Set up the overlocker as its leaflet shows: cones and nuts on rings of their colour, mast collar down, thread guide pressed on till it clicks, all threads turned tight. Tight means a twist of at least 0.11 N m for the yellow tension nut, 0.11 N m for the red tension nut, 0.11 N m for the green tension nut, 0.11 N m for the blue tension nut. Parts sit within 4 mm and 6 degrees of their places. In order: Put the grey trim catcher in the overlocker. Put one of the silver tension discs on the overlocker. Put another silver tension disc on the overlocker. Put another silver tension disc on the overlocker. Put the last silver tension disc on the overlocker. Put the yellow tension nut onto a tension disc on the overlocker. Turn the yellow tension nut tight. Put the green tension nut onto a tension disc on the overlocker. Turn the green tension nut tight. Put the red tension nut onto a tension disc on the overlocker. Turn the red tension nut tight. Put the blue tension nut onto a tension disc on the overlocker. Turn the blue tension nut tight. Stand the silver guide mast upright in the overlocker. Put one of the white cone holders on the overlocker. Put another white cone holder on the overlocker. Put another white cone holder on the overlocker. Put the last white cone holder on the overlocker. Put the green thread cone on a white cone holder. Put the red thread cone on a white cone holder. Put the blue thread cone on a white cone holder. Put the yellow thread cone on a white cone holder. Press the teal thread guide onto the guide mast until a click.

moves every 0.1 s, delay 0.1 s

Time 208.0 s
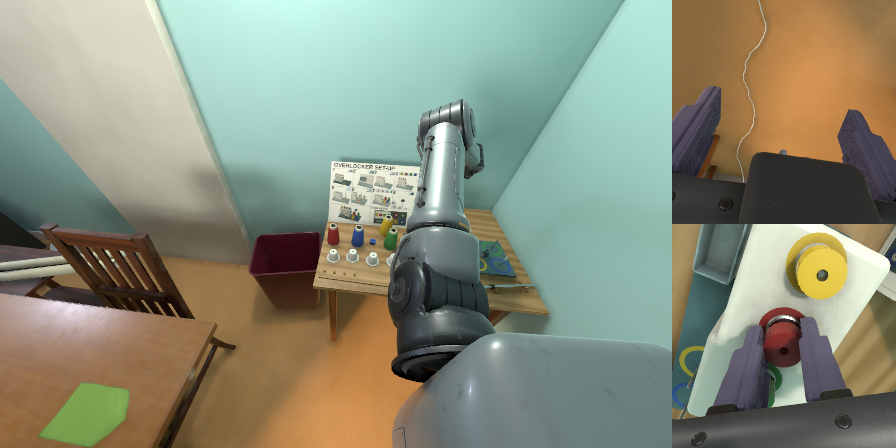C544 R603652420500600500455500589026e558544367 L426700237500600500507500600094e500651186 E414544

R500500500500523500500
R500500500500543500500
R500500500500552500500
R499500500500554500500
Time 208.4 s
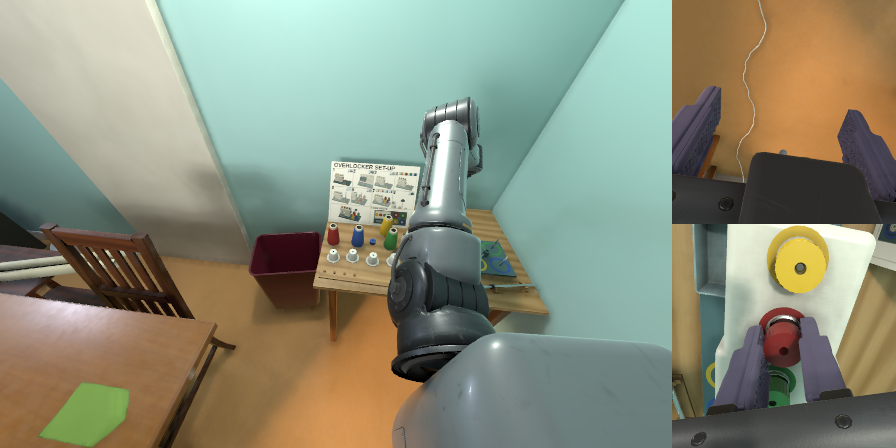C544 R603652420500600500498500600026e561541364 L426700237500600500507500600094e500651186 E414544

R499500500500554500500
R500500500500554501500
R500500500500554501500
R500500500500554500500
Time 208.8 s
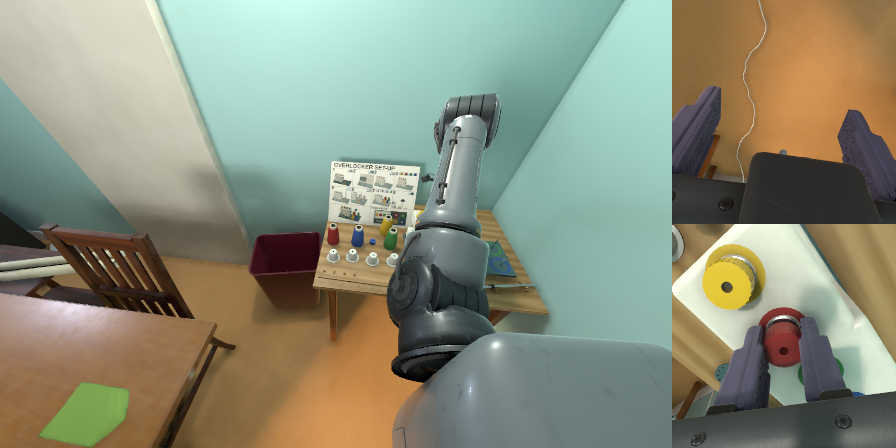C544 R603652420500600500572500569026e567538361 L426700237500600500507500600094e500651186 E414544

R499500500500554500500
R500500500500553501500
R500500500500553500500
R500500500500554500500
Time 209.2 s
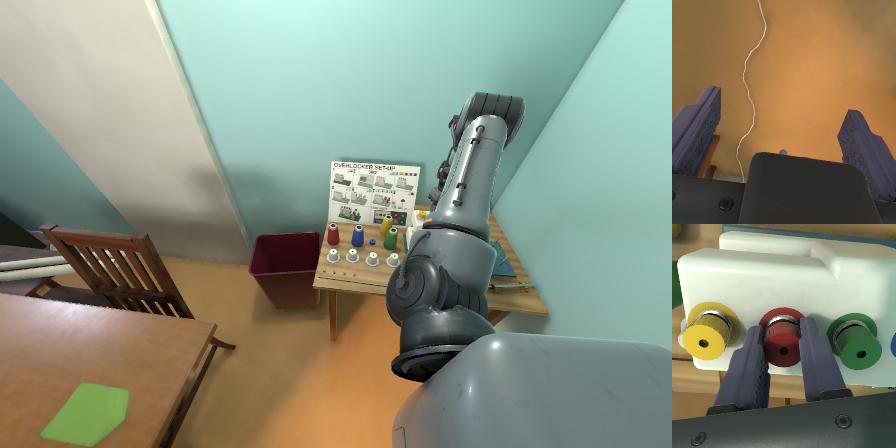C544 R603652420500600500600500494026e574538357 L426700238500600500507500600094e500651186 E414544

R500500501500554500500
R500500501500554500500
R500500500500553500500
R500500500500553500500
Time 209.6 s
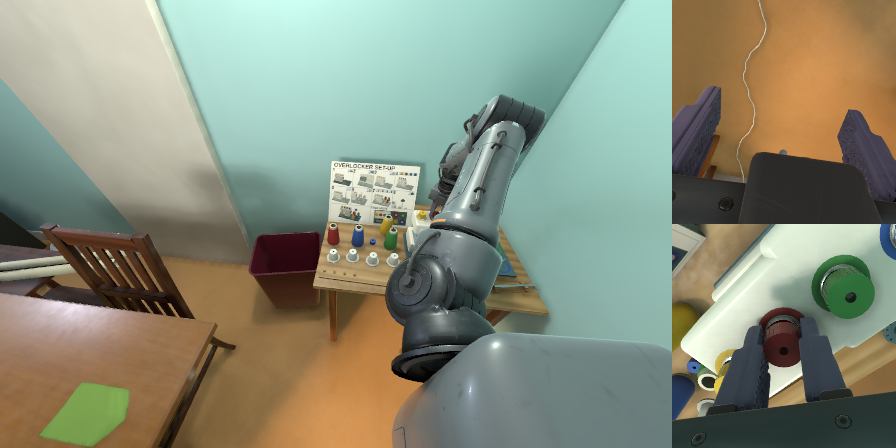C544 R603652420500600500563500422026e580541355 L426700237500600500507500600094e500651186 E414544

R500499500500554500500
R500499500500554500500
R500499500500554500500
R500499500500553500500
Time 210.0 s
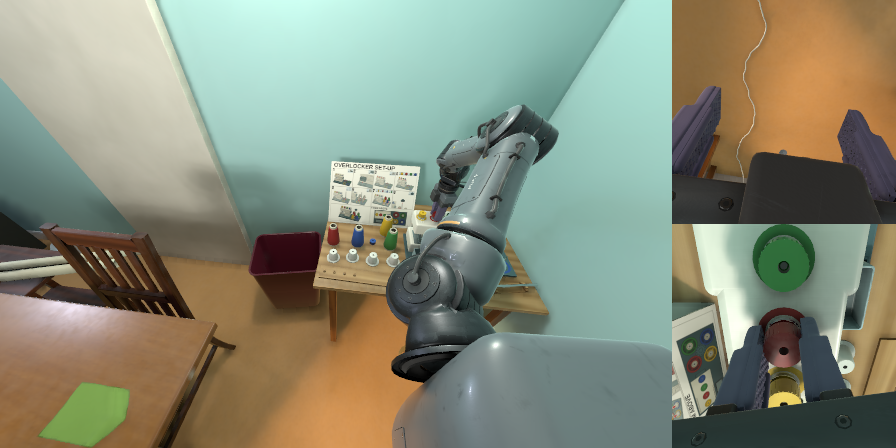C544 R603652420500600500485500401026e586546352 L426700238500600500507500600094e500651186 E414544

R500499500500553500500
R500499500500554500500
R500499500500554500500
R500499500500554500500
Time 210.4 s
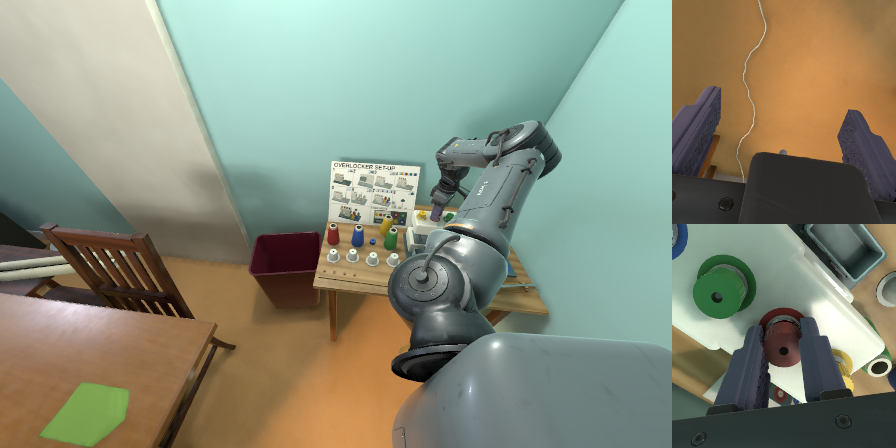C544 R603652420500600500417500444026e591552351 L426700238500600500507500600094e500651186 E414544

R500499500500554500500
R500499500500553500500
R500499500500553500500
R500499500500550500510e504506497
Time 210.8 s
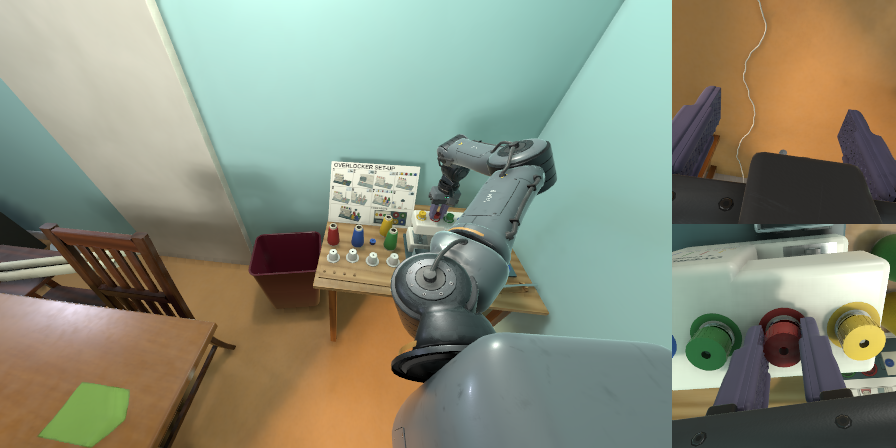C544 R603652420500600500403500523026e594559350 L426700238500600500507500600094e500651186 E414544

R500499500500531500500
R500499500500510500500
hold
R500499500500500500500
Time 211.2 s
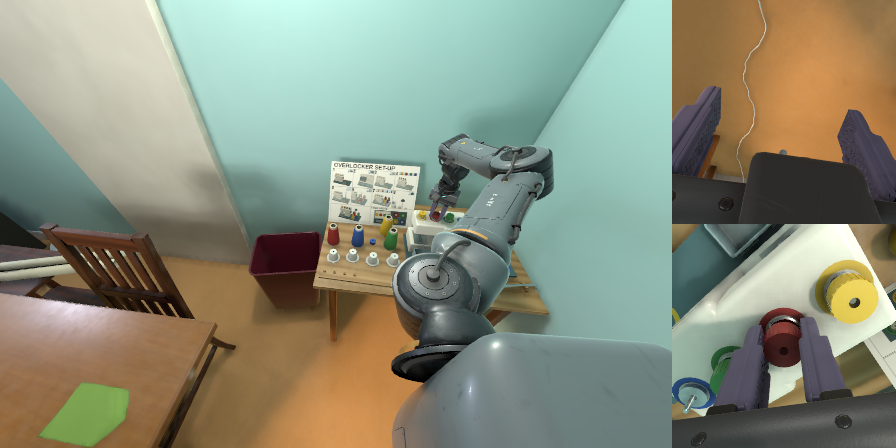C544 R603652420500600500418500558026e595560350 L426699237500600500507500600094e500651186 E414544

hold
hold
hold
R499500500500477500500
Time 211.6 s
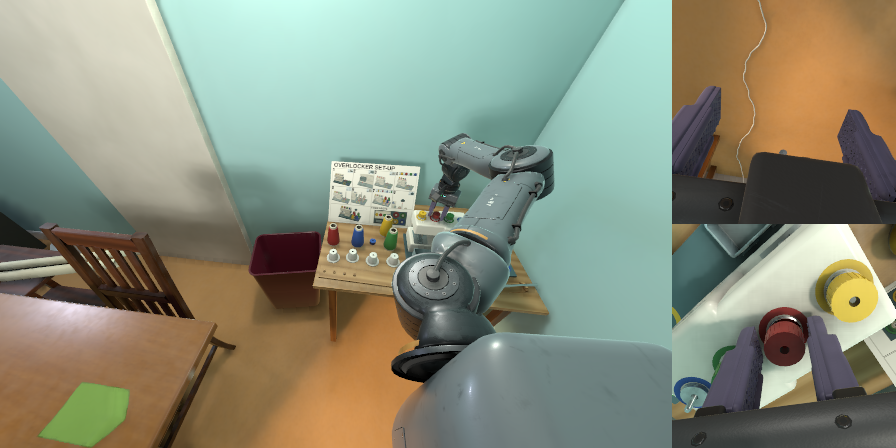C544 R603651420500600500418500558036e595560350 L426700238500600500507500600094e500651186 E414544

R499500500500454500500
R500500500500447500500
R500500500500447500500
R500500500500447500500
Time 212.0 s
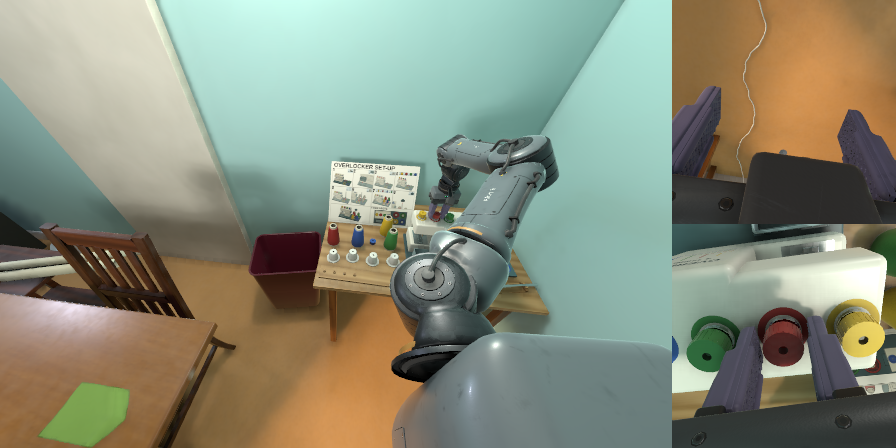C544 R603651420500600500401500486036e592554351 L426700238500600500507500600094e500651186 E414544

R500500500500446500500
R500500500500446500500
R500500500500447500500
R500500500500447500500
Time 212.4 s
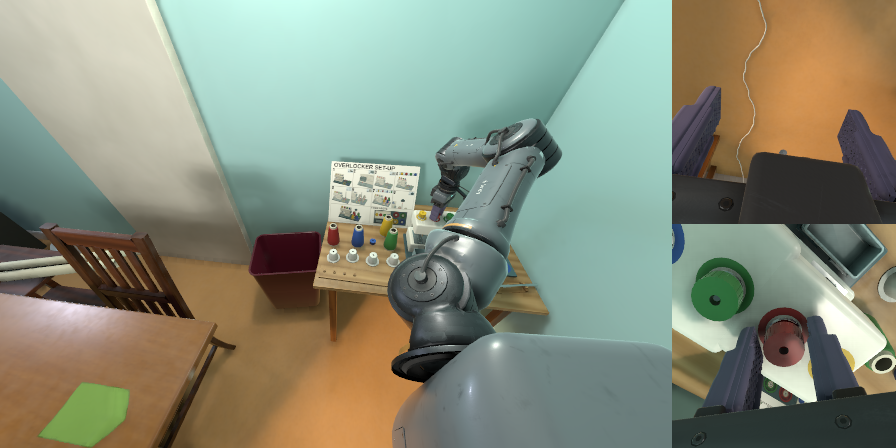C544 R603651420500600500443500418036e588547352 L426699238500600500507500600094e500651186 E414544

R500500500500447500500
R500500500500447500500
R500500500500447500500
R500499500501447501500
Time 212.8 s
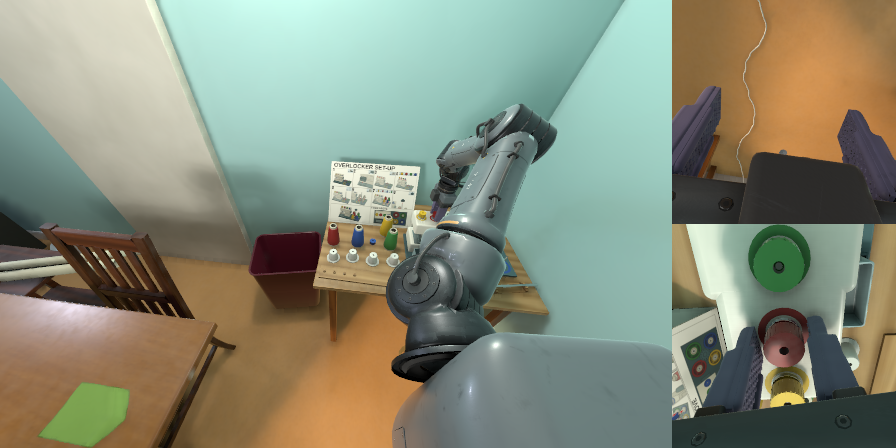C544 R603652420500600500521499402036e582542354 L426699237500600500507500600094e500651186 E414544

R500499500501447501500
R500500500500447500500
R500500500500447500500
R500500500500447500500
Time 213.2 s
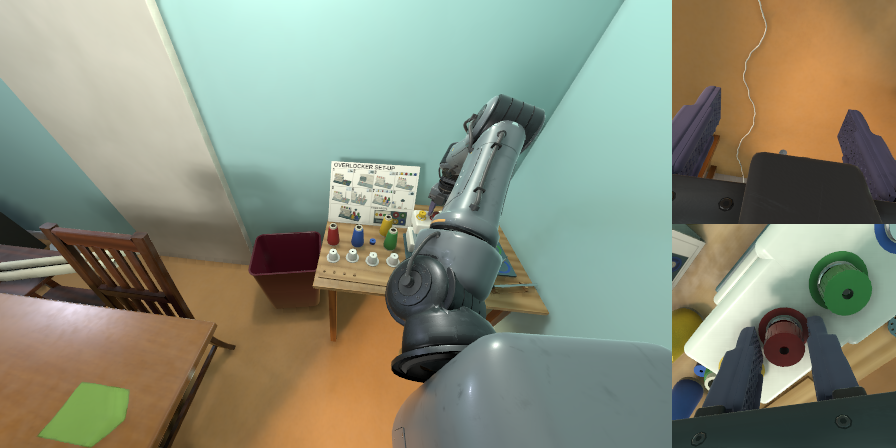C544 R603651420500600500586500448036e576539356 L426699238500600500507500600094e500651186 E414544

R500500500500447500500
R500500500500447500500
R500500500501447500500
R500500500501447500500
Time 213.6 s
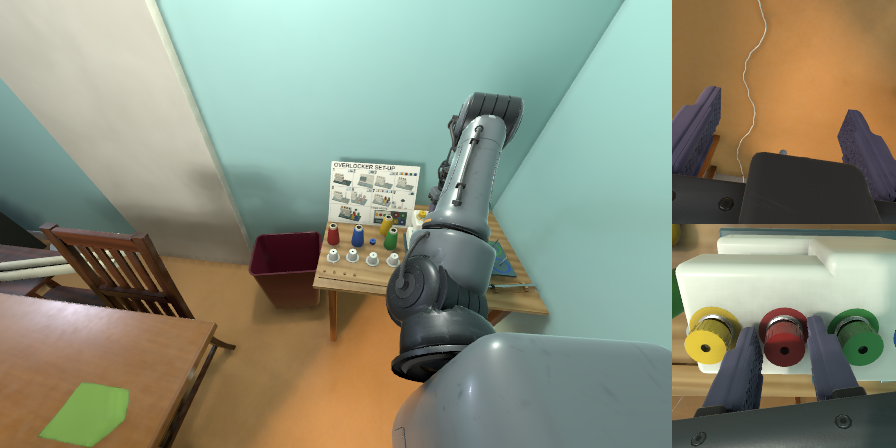C544 R603651420500600500596500527036e569538360 L426699238500600500507500600094e500651186 E414544

R500500500500447500500
R500500500500447500500
R500500500500447500500
R501500500500447500500
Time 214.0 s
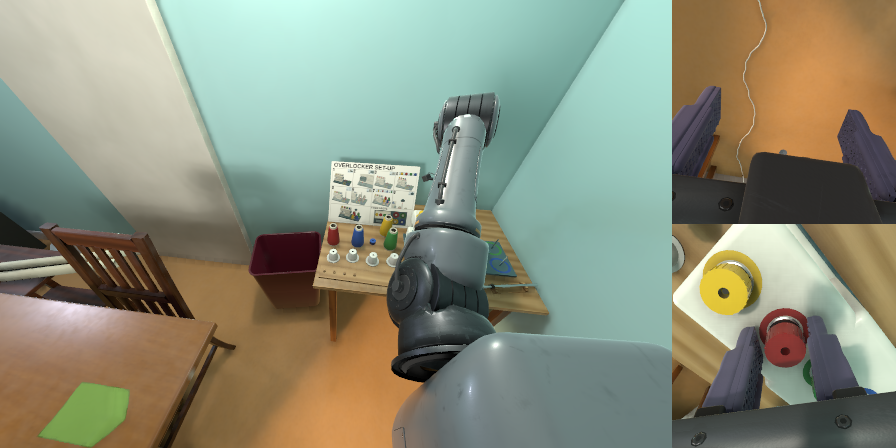C544 R603651420500600500546499589036e563540363 L426699238500600500507500600094e500651186 E414544

R500500500499451501500
R500500500500470501500
R500500500500490500500
hold
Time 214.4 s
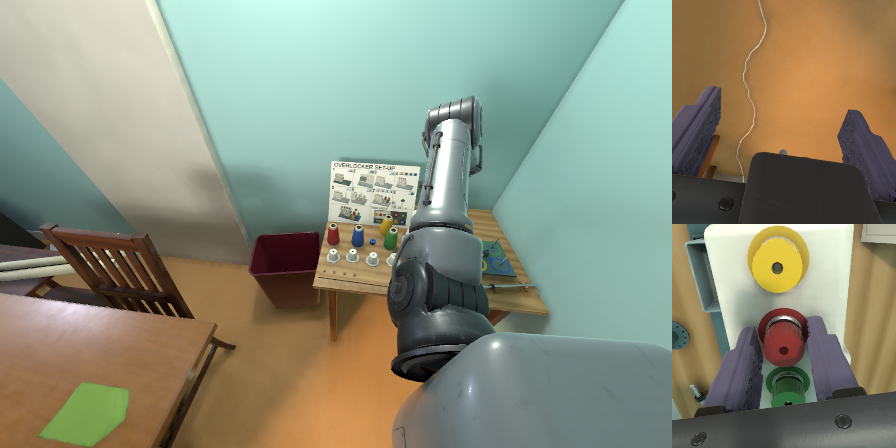C544 R603651420500600500500500600036e560542365 L426699238500600500507500600094e500651186 E414544

R500500500500501500463
hold
hold
hold
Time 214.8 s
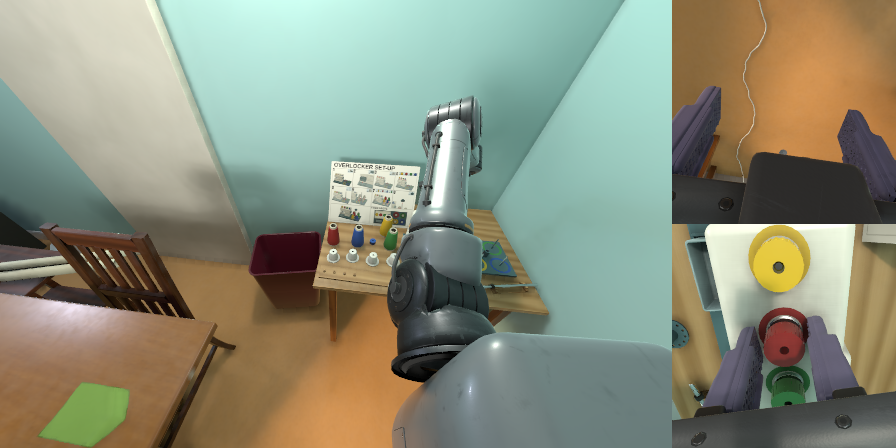C544 R603651420500600500500500600036e560542365 L426699237500600500507500600094e500651186 E414544

hold
R500500500
R500500500500503500500
R500500500500523500500
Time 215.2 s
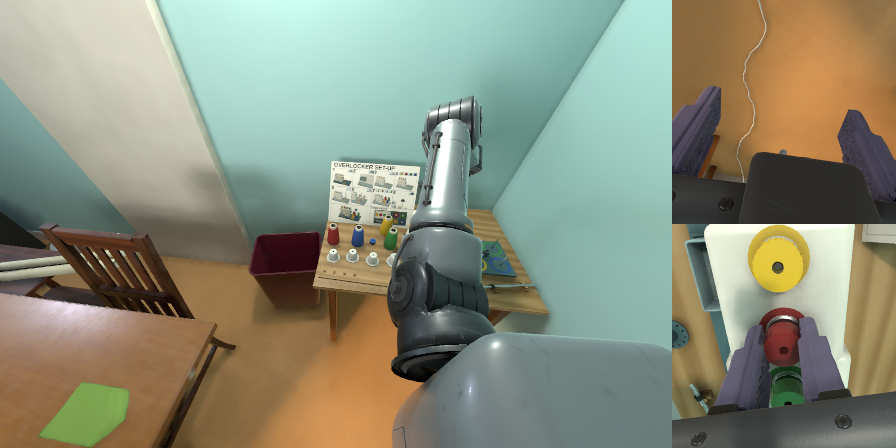C544 R603651420500600500502500600025e560542365 L426699237500600500507500600094e500651186 E414544

R500500500500544500500
R500500500500552500500
R500500500500553500500
R500500500500554500500
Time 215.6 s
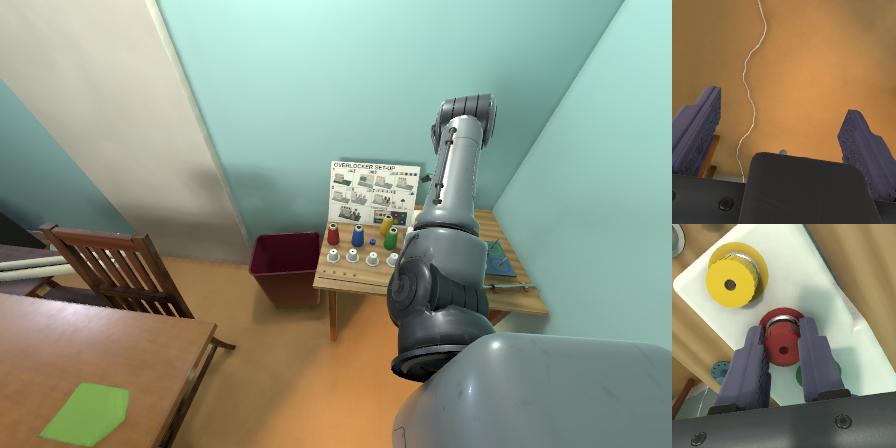C544 R603651420500600500569500573025e565539362 L426700237500600500507500600094e500651186 E414544

R500500500500554500500
R500500500500554500500
R500500500500554500500
R500500500500553500500
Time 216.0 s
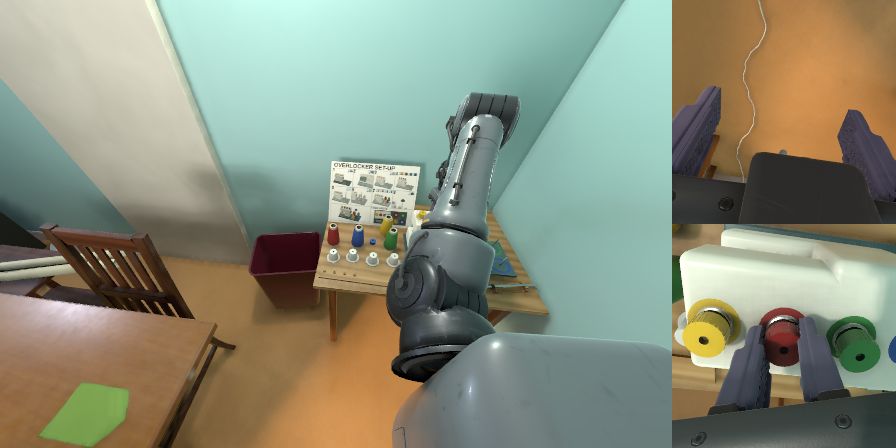C544 R603651420500600500600500498025e572538358 L426699238500600500507500600094e500651186 E414544

R500500500500553500500
R500500500500554500500
R500500500500554500500
R500500500500554500500
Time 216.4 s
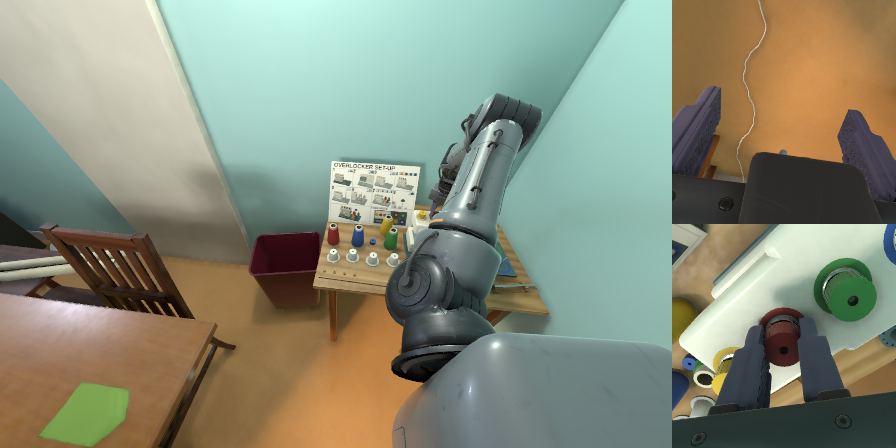C544 R603651420500600500566500425025e578540355 L426699238500600500507500600094e500651186 E414544

R500500500500554500500
R500500500500553500500
R500500500500553500500
R500500500500554500500
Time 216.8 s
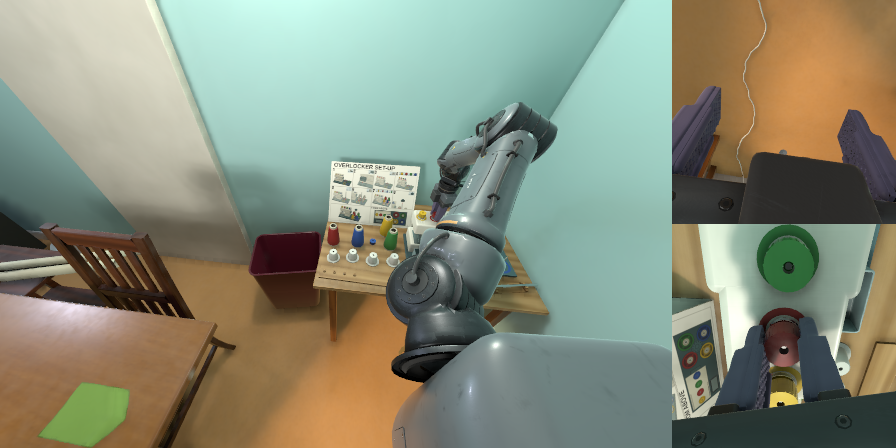C544 R603651420500600500490500401025e585544353 L426699238500600500507500600094e500651186 E414544

R500500500500554500500
R500500500500554500500
R500500500500553500500
R500500500500553500500
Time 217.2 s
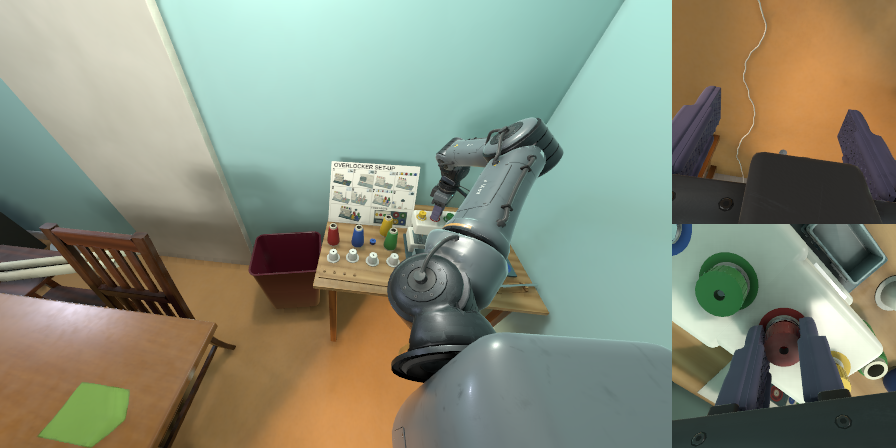C544 R603651420500600500420500440025e590550351 L426699237500600500507500600094e500651186 E414544

R500500500500554500500
R500499500500554500500
R500499500500553500500
R500499500500554500500
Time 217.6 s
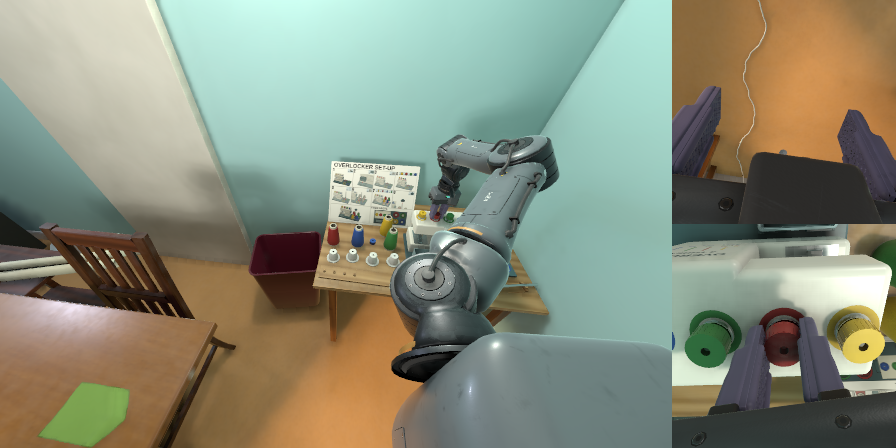C544 R603652420500600500402500518025e594557350 L426699237500600500507500600094e500651186 E414544

R500499500500554500500e504512499
R500499500500554500500
R500499500500550500511
R500499500500531500500
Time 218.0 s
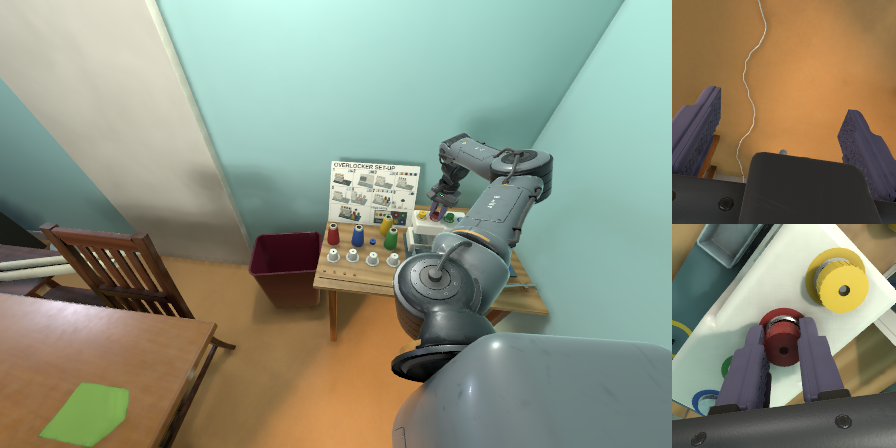C544 R603651420500600500445500584025e596563350 L426699237500600500507500600094e500651186 E414544

hold
R500499500500501500500
hold
hold
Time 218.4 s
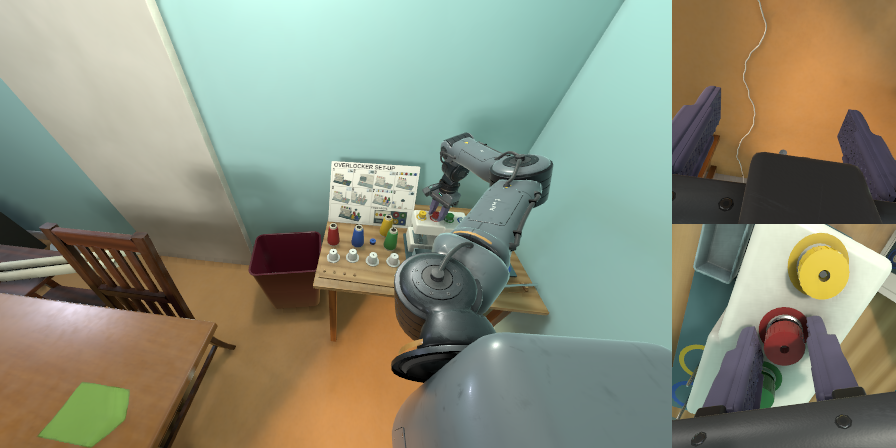C544 R603651420500600500453500588036e596564349 L426699238500600500507500600094e500651186 E414544

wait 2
R499500500500477500500
R499500500500455500500
R500500500500448500500
R501500500500447500500
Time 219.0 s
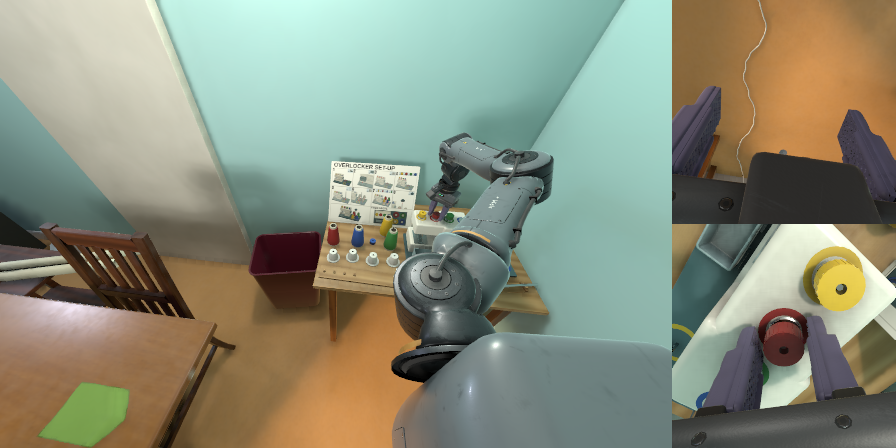C544 R603651420500600500420500560036e595560350 L426699238500600500507500600094e500651186 E414544

R500500500500446500500
R500500500500447500500
R500500500500447500500
R500500500500447500500e490481503
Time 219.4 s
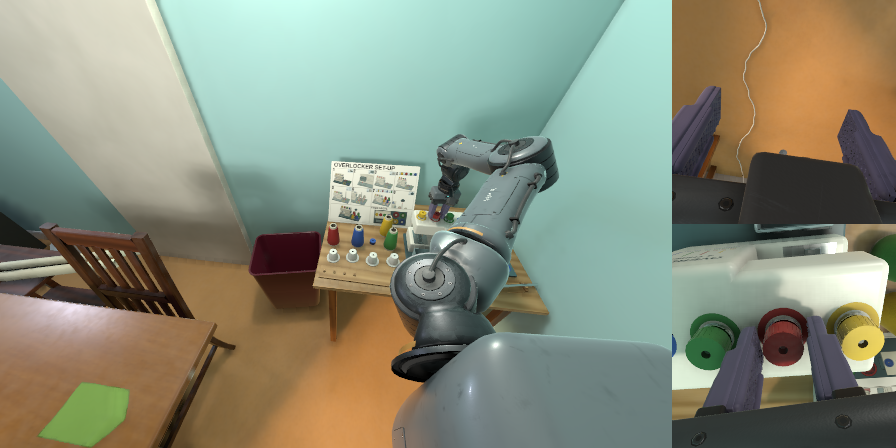C544 R603651420500600500402500482036e592553350 L426699238500600500507500600094e500651186 E414544

R500500500500447500500
R500500500500447500500
R500500500500447500500
R500499500500447500500
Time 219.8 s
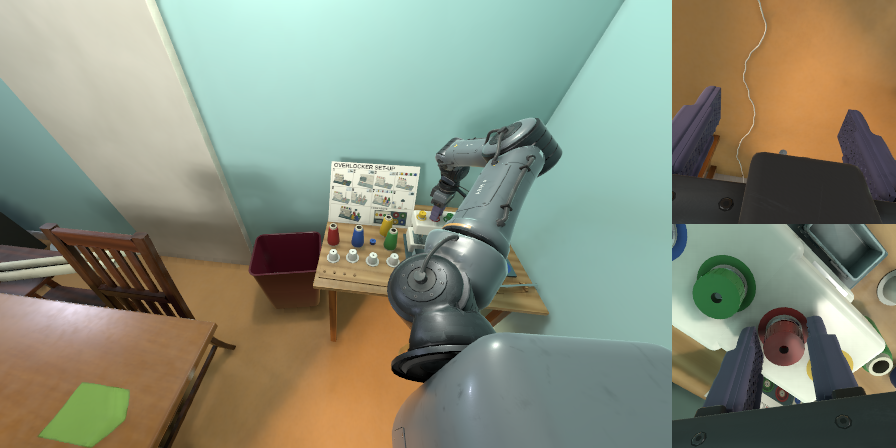C544 R603652420500600500446500416036e587546352 L426700238500600500507500600094e500651186 E414544

R500499500500447500500
R500500500500448500500
R500500500501448500500
R500500500500447500500
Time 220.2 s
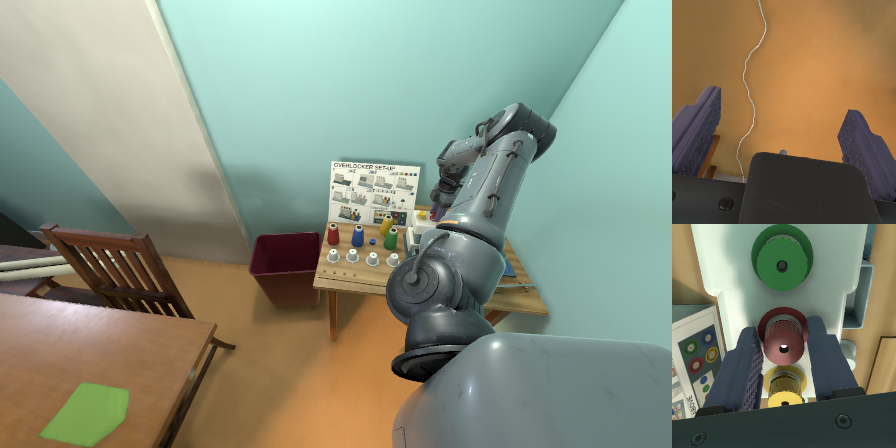C544 R603652420500600500524500403036e581541354 L426700238500600500507500600094e500651186 E414544

R500500500500447500500
R500500500500447501500
R501500500500447500500
R500500500500447500500
